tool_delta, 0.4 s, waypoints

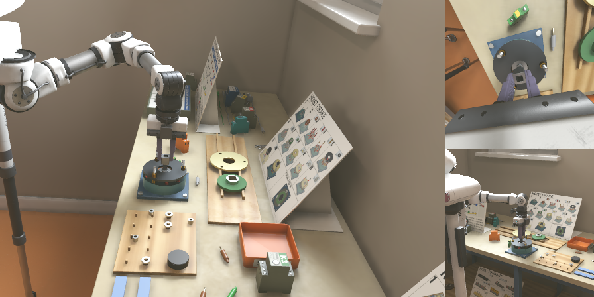R -106 577 1053, 0 100 1, 100 0 6, 23. Base. Camera 684, 5 45 89, 99 -11 0

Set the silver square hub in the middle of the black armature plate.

R500500521500500500496 B500500500
